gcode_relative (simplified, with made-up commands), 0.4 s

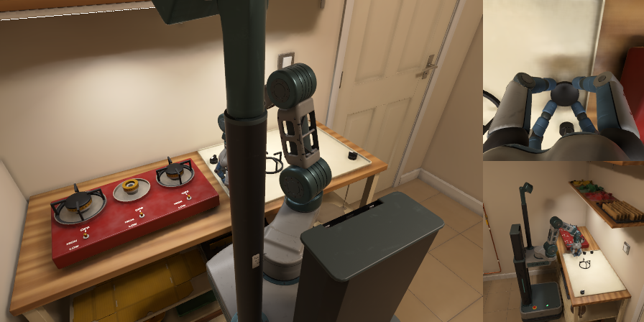R 446 -38 21, 0 0 -100, 70 72 0, 47, tips 0 -31 156, 35 0 157, 0 35 157, -31 0 156. Base. Camera -341 304 711, 74 -35 -57, -45 -89 -3

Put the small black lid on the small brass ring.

G91 G1 X2.7 Y15.5 Z48.3 A0.0 B0.0 C0.0 S32.1
